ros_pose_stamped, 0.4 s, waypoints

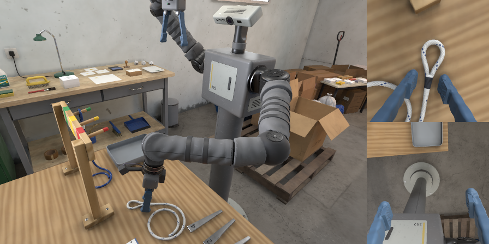R 327 -94 507, 0 0 -100, 17 -99 0, 124. L 626 230 17, 15 -9 -98, -51 -86 0, 36. Camera 808 716 627, -49 -73 -48, -84 55 3
right_pose: {position: {x: 0.3269, y: -0.0941, z: 0.5070}, orientation: {x: -0.996, y: -0.084, z: 0.000, w: 0.001}}
right_gripper: {position: 0.1240}
left_pose: {position: {x: 0.6255, y: 0.2298, z: 0.0168}, orientation: {x: 0.961, y: -0.261, z: 0.084, w: 0.022}}
left_gripper: {position: 0.0357}

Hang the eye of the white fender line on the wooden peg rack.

right_pose: {position: {x: 0.3269, y: -0.0940, z: 0.5070}, orientation: {x: -0.996, y: -0.084, z: 0.000, w: 0.001}}
left_pose: {position: {x: 0.6255, y: 0.2298, z: 0.0149}, orientation: {x: 0.959, y: -0.268, z: 0.085, w: 0.023}}
left_gripper: {position: 0.0000}
